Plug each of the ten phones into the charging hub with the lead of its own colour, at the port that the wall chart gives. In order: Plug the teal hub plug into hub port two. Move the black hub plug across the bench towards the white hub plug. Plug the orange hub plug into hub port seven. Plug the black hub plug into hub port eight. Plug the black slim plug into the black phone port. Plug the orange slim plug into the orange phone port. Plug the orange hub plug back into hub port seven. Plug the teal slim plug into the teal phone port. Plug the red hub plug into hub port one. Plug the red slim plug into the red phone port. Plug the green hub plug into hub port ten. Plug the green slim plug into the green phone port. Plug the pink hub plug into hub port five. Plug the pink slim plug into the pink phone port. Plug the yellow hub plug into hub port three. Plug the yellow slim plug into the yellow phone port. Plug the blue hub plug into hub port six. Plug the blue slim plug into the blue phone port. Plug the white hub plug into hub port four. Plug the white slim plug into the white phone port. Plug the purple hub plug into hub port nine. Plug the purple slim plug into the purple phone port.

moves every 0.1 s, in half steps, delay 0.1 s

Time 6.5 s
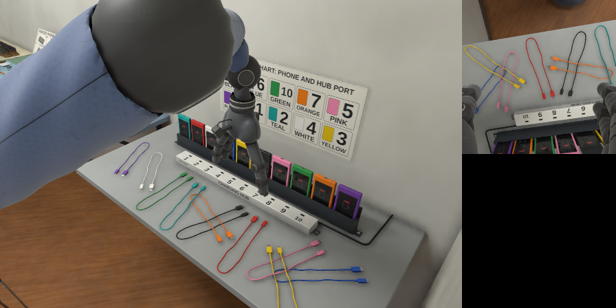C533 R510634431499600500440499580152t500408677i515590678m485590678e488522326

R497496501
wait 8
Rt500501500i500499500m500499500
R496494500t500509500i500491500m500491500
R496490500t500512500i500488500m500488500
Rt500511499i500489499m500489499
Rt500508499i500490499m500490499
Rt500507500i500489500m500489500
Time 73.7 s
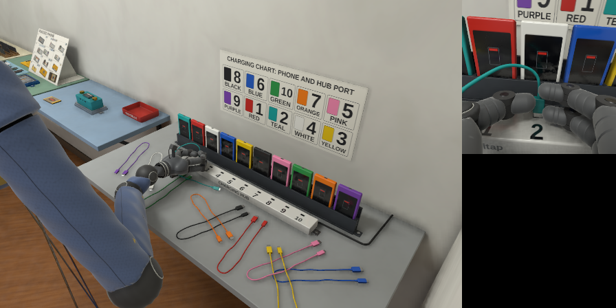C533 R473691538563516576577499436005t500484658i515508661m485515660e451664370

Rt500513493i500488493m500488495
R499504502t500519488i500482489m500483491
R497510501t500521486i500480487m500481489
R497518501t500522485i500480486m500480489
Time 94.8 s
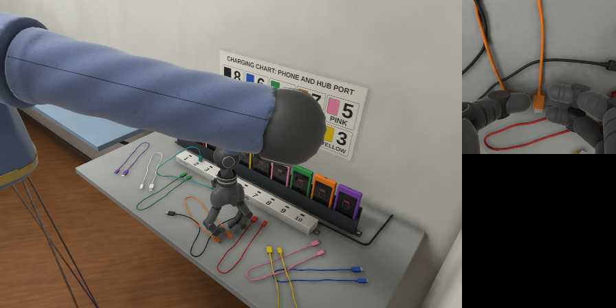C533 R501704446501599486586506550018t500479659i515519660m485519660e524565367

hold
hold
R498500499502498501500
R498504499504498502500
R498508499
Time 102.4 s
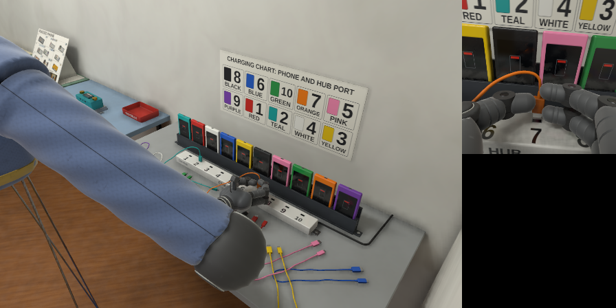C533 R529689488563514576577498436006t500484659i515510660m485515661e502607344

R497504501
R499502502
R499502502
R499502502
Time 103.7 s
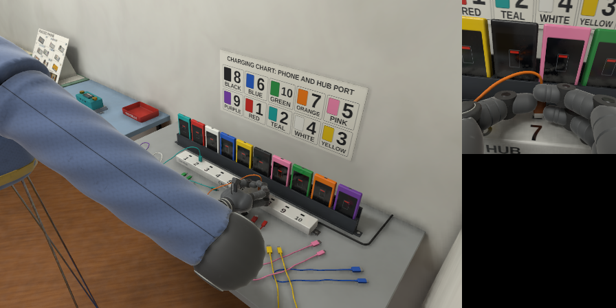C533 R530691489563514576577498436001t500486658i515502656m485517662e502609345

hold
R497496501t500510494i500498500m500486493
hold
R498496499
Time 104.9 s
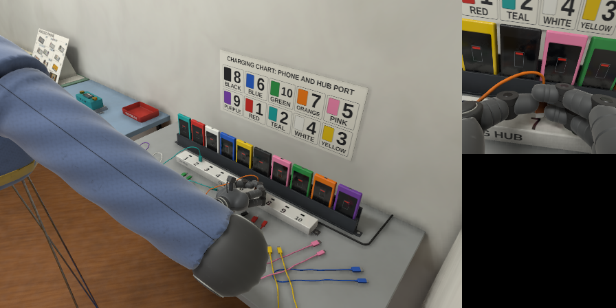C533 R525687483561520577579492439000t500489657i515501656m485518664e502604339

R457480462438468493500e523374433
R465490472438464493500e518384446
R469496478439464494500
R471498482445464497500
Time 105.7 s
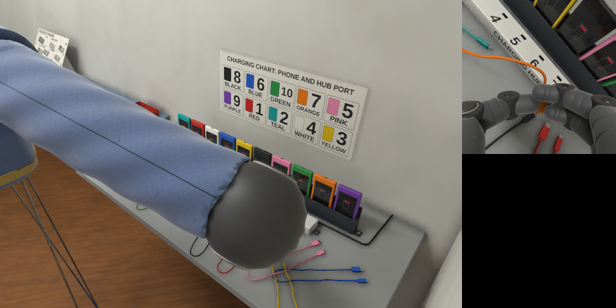C533 R510686472531573561591459502000t500489657i515501656m485518665e509569324

R473506494449466506500e542470578
R472508496446468507500
R467510498442468509500
R462516499439468512500
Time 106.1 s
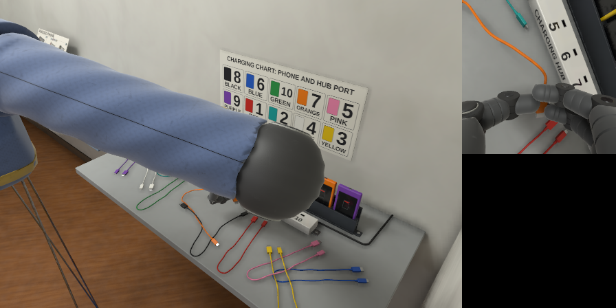C533 R504689470516591538588469537000t500489657i515501656m485518665e516564338

R461522501439472512500
R459526500441476511500
R459536500448482508500
R463550500460492503500
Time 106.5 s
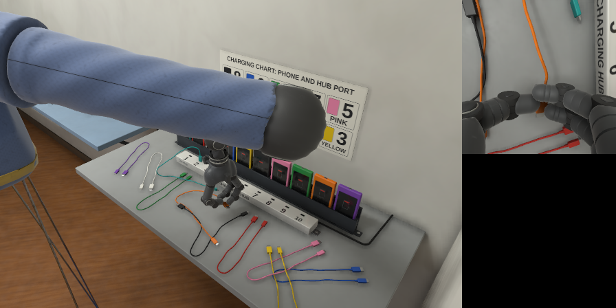C533 R496695469504600502579496561000t500489657i515501656m485518665e524564369

R470550501474498502500
R479538500
R489520499
R494508499
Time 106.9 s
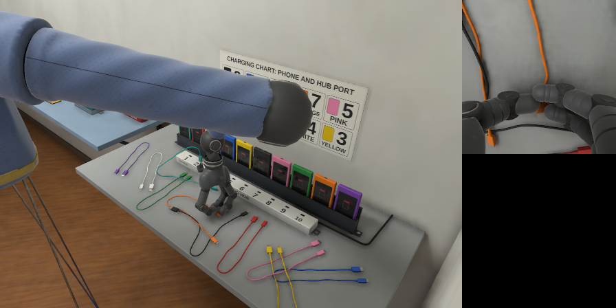C533 R491704468502599487578506563000t500489657i515501656m485518665e524570389

hold
hold
hold
hold
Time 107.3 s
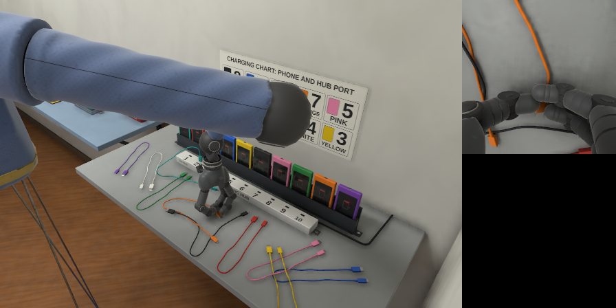C533 R491704468503599487578506563000t500489657i515501656m485518664e524571390

hold
hold
R497498501500500500500
hold
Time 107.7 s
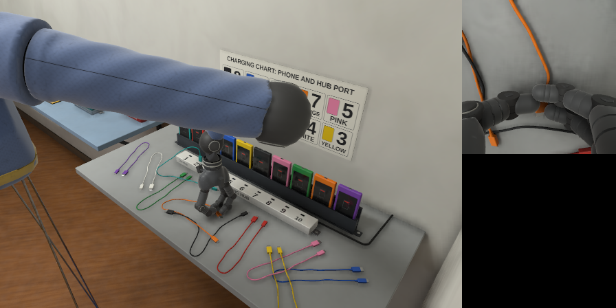C533 R491704468503599487578506563000t500489657i515501656m485518665e524571390

hold
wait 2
R497496501
hold
hold
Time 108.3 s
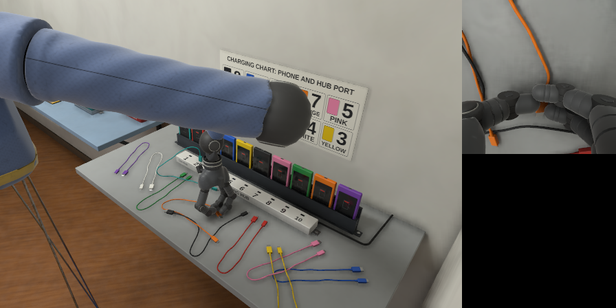C533 R491704468503599487578506563000t500489657i515501656m485518665e524571390

Rt500507497m500486493
Rt500502499i500499500m500495498
Rt500499500i500501500m500501500
Rt500498500i500502500m500503500
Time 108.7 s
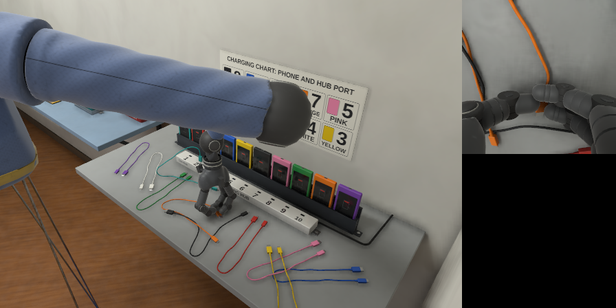C533 R491704468503599487578506563000t500489658i515501656m485518665e524571390

Rt500496500i500504500m500504500
Rt500492500i500513501m500507498
Ri500515503m500502497
Rt500494501m500499497
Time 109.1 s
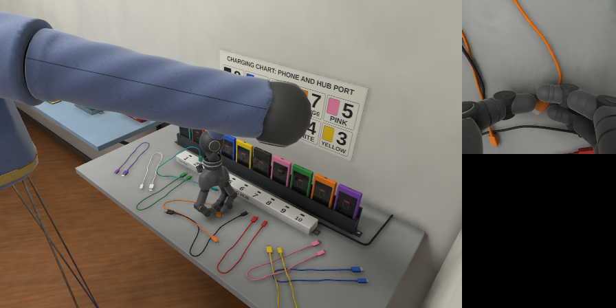C533 R491704468503599487578506563010t500483658i515509657m485523664e524571390

Ri500507503m500497498
Rm500497498
Ri500502501
hold
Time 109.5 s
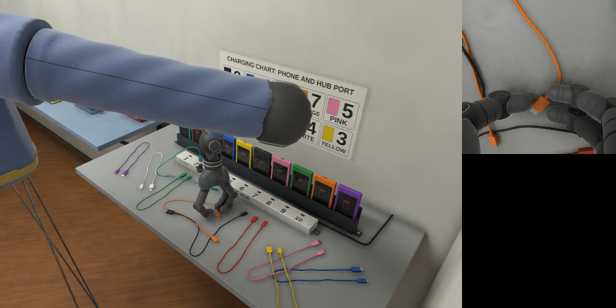C533 R491704468503599487578506563018t500479659i515518660m485520661e524571390

hold
R498478499
R500456496e507464495
R507432488e513432489
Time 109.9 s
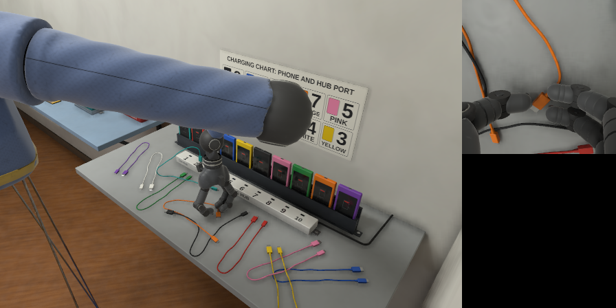C533 R491702468503599487578506562018t500479659i515519660m485520660e524570390

R511424481e513420484
R512438482e510426485
R509460484e505456487
R505480491e501482494
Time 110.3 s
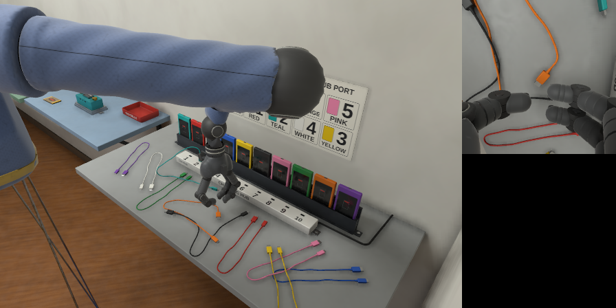C533 R493689465503599488578505563018t500479659i515519660m485520660e526555387

hold
hold
hold
R492484498502490501500
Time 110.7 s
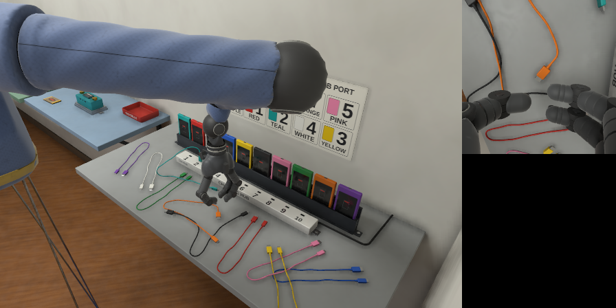C533 R494688464503599487578506563018t500479659i515519660m485520660e527552387

R486470497504478502500
R479460493506454501500
R473460487509432500500e500476459
R473468487508416502500e499476461
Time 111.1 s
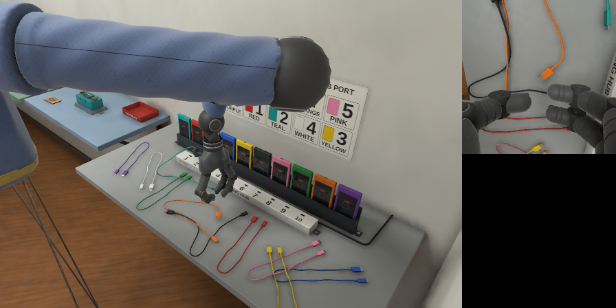C533 R491682463504600491561504579018t500479659i515519660m485520660e527550383

R477478492504408502500e501480469
R487488495498404504500e501490478
R491492500495404504500e500494488
R496496500495404504500e498488495
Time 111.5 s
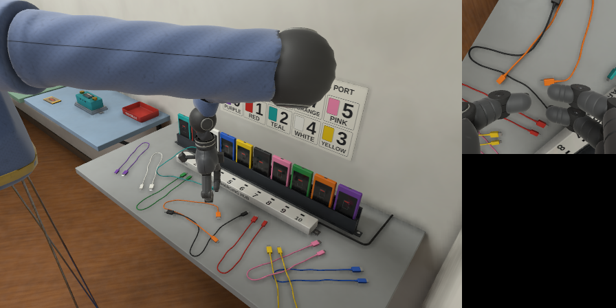C533 R488678461506600497498503600018t500479659i515519660m485520660e527546378

R496496500495404504500
R496496498494402503500
R496496500494402503500
R497498501494402503500
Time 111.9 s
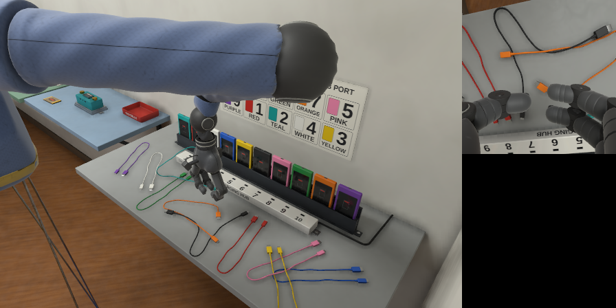C533 R488678461505600497434505575018t500479659i515519660m485520660e527543378

R497498501495404504500
R497500501495404504500e499480506
R500500500494402503500
R501498503494402503500
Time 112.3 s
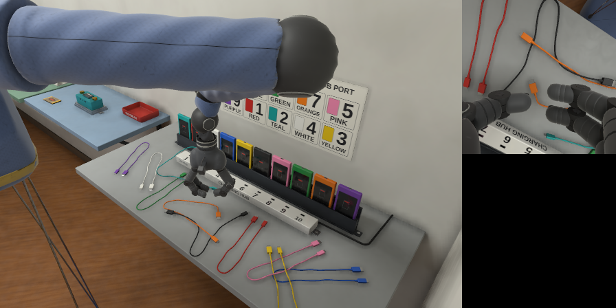C533 R488678461503600497401504514018t500479659i515519660m485520660e527542379

R499500502495404504500e501492503
R500500500495404504500
R500500500495402504500
R499502502494402506500e500488509
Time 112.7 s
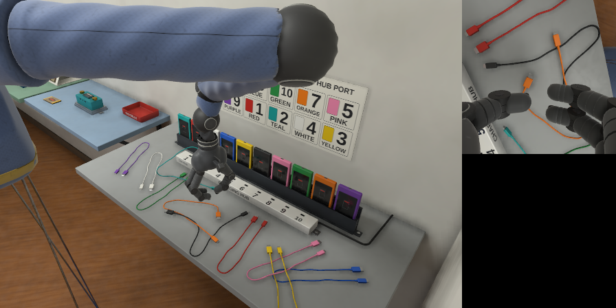C533 R488679461503600496415500447018t500479659i515519660m485520660e527538382

R501500503496402507500
R501500503496402507500e500488509
R502498501496404507500
R502502501496404507500e500486512
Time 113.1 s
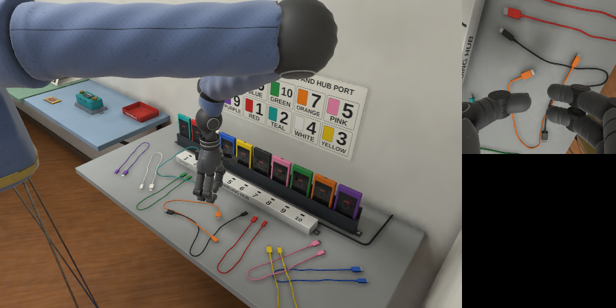C533 R489679462501600494471495405018t500479659i515519660m485520660e527536384

R502506501495402509500
R503502504497402510500
R502504501497404510500e499486513
R504502502499404511500
